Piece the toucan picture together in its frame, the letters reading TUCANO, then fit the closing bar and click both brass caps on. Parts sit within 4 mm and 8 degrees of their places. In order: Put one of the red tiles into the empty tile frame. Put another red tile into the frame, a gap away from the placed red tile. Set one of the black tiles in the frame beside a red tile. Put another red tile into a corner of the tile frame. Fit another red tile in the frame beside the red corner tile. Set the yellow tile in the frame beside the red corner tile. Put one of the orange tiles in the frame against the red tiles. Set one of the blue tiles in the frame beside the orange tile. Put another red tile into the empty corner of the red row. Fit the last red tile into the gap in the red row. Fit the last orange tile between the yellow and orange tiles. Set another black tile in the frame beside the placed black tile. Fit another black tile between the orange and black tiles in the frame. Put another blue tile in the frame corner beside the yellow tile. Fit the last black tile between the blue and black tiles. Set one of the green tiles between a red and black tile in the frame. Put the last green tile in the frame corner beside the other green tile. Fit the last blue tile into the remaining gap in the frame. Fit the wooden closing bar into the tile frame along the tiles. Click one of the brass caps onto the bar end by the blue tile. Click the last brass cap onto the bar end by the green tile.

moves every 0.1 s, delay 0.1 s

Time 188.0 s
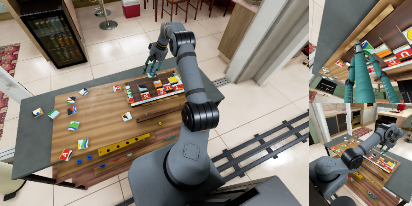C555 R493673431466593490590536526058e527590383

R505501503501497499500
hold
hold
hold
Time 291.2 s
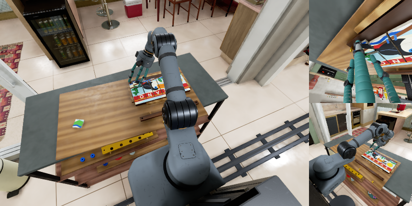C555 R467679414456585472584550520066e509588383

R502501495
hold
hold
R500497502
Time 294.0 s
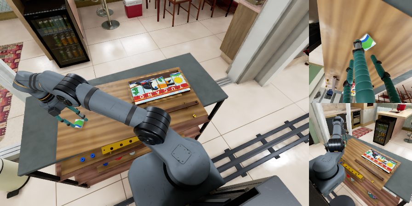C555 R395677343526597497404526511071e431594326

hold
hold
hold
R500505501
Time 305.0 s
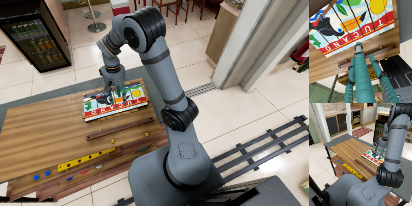C555 R451658357496599490579509560056e492549336

R504500447505488497500
R504500453505489498500
R503500460504491498500
R503500473502494499500
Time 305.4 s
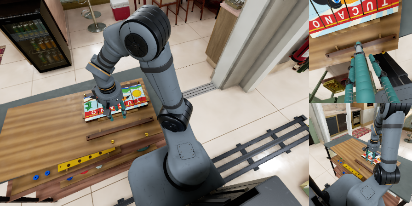C555 R453658337499600499569501573056e494544323

R501500485500496499500
R500500494
R500500498
hold
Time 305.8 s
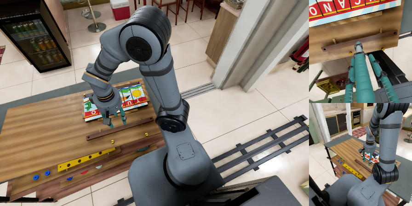C555 R453658332500600499566500575056e494543321

hold
R502500501
R504500502
R508502503
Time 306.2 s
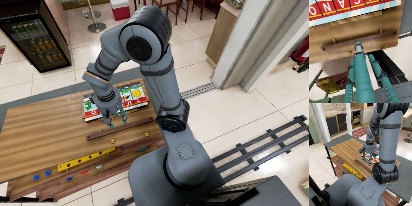C555 R454658333500600499566501575056e495543321

R512505505501500501500
R515514506
R515524506e496507510
R513533505e489513514
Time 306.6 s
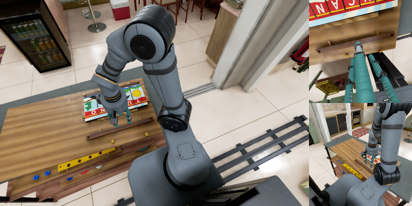C555 R460664335500600500566500575056e496544324

R510538504e483519514
R505537502e481519511
R501531501500500500480
R500520500
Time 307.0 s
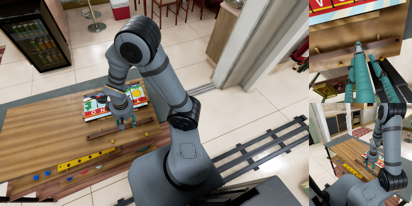C555 R463680336500600500566500575056e487552329

R500510500
hold
hold
R500500500
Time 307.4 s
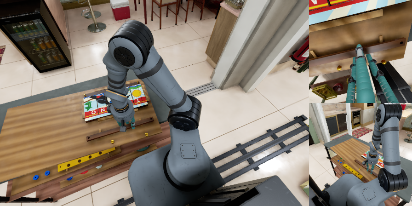C555 R463683336500600500566500575038e485554329

hold
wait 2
R500497500500500500490
R500492500
R499486503
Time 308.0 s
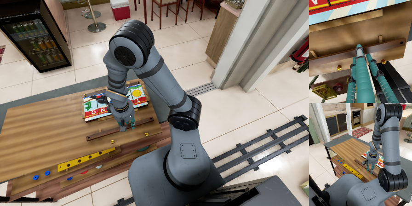C555 R463681336500600500566500575038e486553329

R497482509
R493481520
R490484531500501500500
R486490543
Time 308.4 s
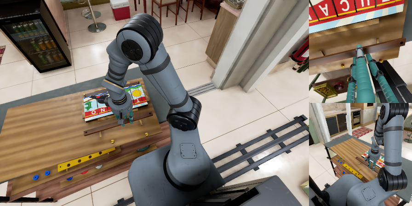C555 R460673344500600499566501575037e491550332

R483496551501500500500
R481499555
R481500557
R481500557
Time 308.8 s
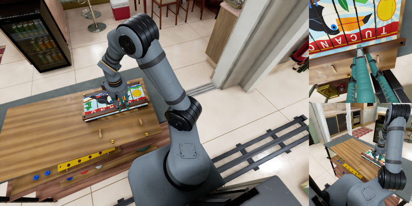C555 R452672368500600499566501575037e486557344

R481499557
R481500556502501500500
R481501554
R483501548
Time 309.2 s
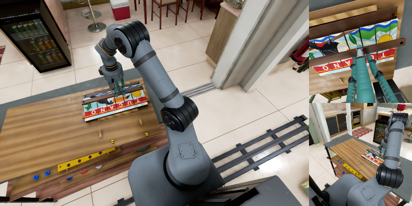C555 R444672392501600499567500574037e479568357

R486500540
R490500527
R494500516
R497500507
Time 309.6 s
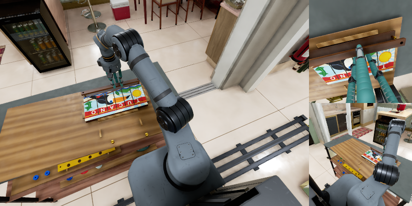C555 R440672405500600500567500574037e475577363

hold
hold
hold
R499501499
R498503499499500501500
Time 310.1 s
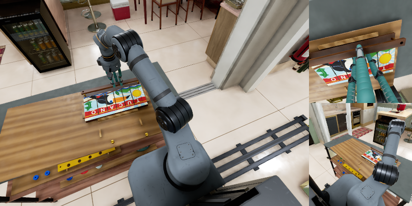C555 R439672406500600500567500574037e475577363

R498505499
R499505500
R500505500
R500505500
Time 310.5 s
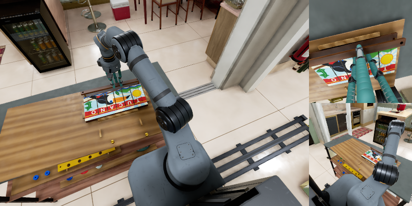C555 R439675405499600499567501574037e475578364

R500506500
R500507500
hold
hold
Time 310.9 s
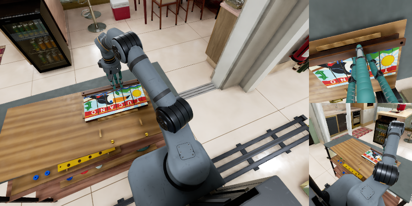C555 R439677405499600499567501574037e474580364

hold
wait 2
R499502500
R499504500
R499506500
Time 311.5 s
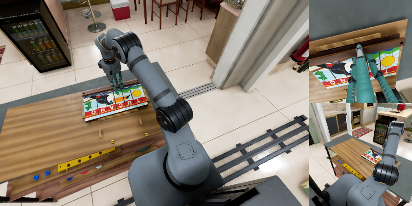C555 R439678406499600499567501574037e474580365

R499506500
R499505499
R499504499500499500510
hold
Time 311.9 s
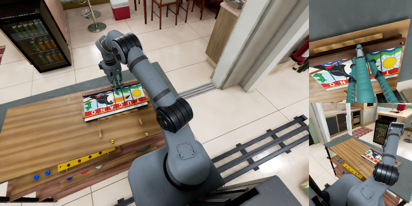C555 R439680405499600499567501574037e474581365

hold
hold
hold
hold
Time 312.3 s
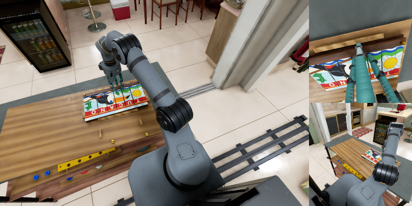C555 R438681405499600499566501575047e474581365

hold
hold
R501497500
R501493499
R500488495500499500500
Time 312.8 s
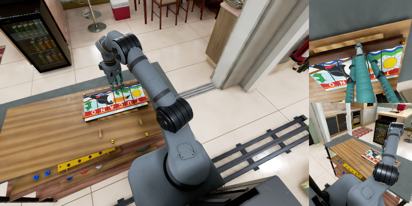C555 R439680405499600499566501575047e474580365

R500485488500497500485
R501485475500494500500
R502488462500491500500
R503493451500488499500
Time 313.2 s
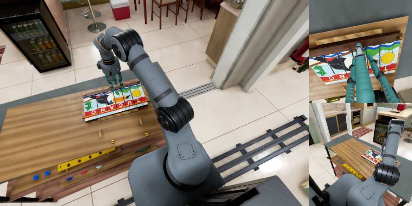C555 R439674397499600500561501579039e477571358

R502498444500486499500
R502500441500485499500
R503500440499485499500
R504500440499485499500e506485470
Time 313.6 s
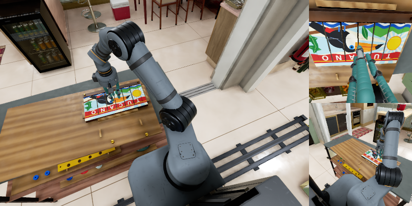C555 R440673373500600501543499590032e478560344

R504501439499485500500
R504501439499485500500
R503501439498485499500
R502504439498486499500
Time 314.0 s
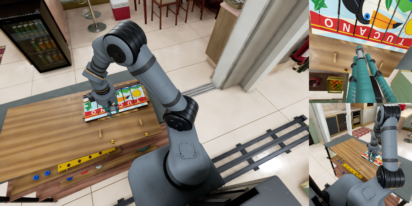C555 R442673346499600501520499598032e480555330

R502506442499486499500
R502508449499487499500
R502508457499489500500
R501507471499493500500
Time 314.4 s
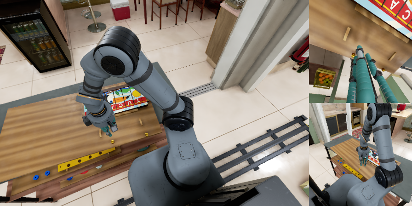C555 R443676322500600501500499600032e477553318

R501504484499496500500
R501502493
hold
hold
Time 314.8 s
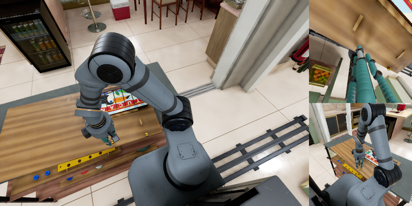C555 R444677315500600501495499600032e476553315

hold
hold
R500506501
R500513502
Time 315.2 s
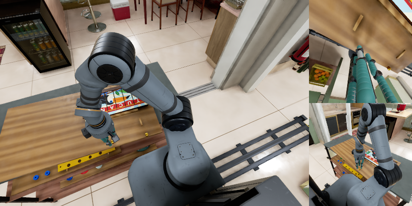C555 R443677316500600500495500600032e475554316

R500518502
R500519501500500500482
R500513500
R500505500500500500500
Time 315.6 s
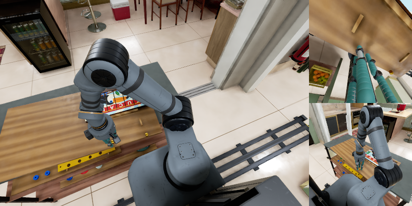C555 R444685316500600500495500600031e470559316

R500501500
hold
R500500500500500500497
hold
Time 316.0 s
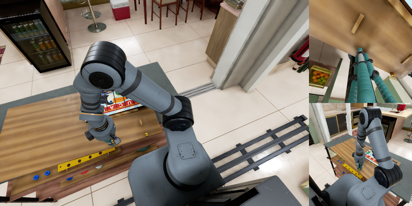C555 R443686316500600500495500600015e470559316

hold
hold
R500496500500500500492
R500492500500500500492
R500485503500501500492
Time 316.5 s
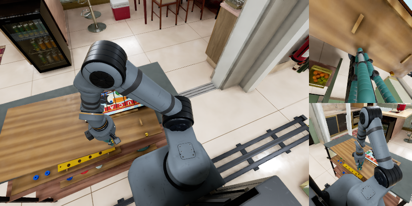C555 R444684316500600500495500600015e471558316

R499479507
R498478518500504500500
R495480530500507500500
R493486543500510499500
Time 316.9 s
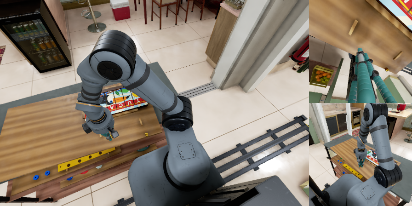C555 R442675324500600500501500600015e477553321

R492493553500512499500
R491498558501514500500
R491499559501514501500
R490500559502514501500
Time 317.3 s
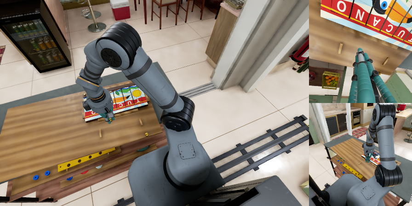C555 R438673348501600499521501598015e477557333

R490500559502514500500
R490500559501514500500
R490500560501514500500
R491501559501513501500
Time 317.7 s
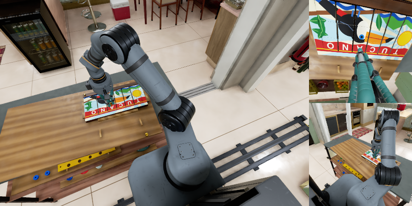C555 R434673374501600499542501591015e473565347

R491501556502513501500
R492500551502512500500
R493500542502510500500
R494500528501507501500
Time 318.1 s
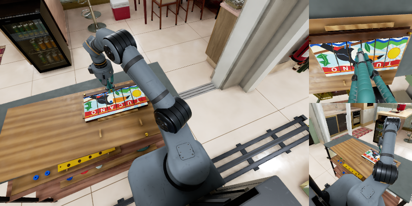C555 R431673397501600499557500582015e470576359

R496500515501503501500
R498500506501501500500
hold
hold
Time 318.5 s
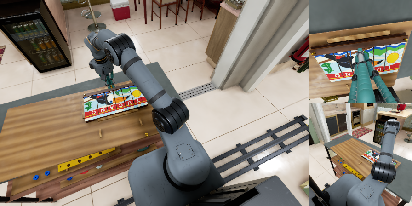C555 R430673401500600500560500580015e468579361

R500500500
hold
B500492500
B500478500
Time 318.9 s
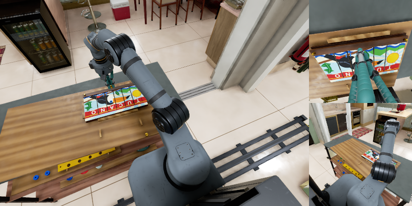C555 R430673401501600500560500580015e469579361

B499464500
B499452500
B500445500
B499443500
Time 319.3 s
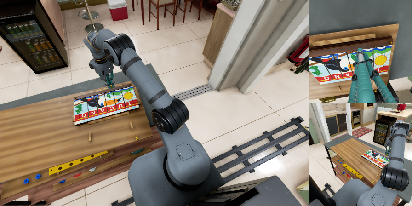C555 R430673401500600500560500580015e468579361

B499447500
B500454500
B499465500
B499479500
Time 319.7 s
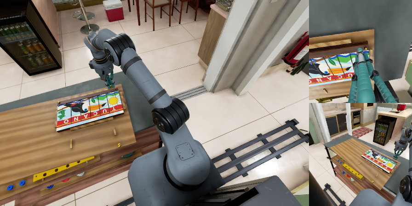C555 R430673401500600500560501580015e468579360

hold
hold
hold
hold
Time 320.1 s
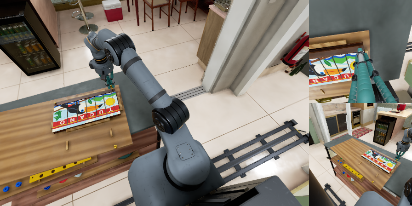C555 R430673401500600500560500580015e469579361

hold
hold
hold
hold
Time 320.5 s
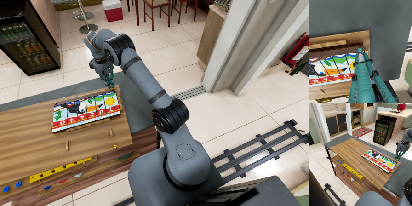C555 R430673401500600500560500580015e468579361

hold
hold
R501502501
R501504501
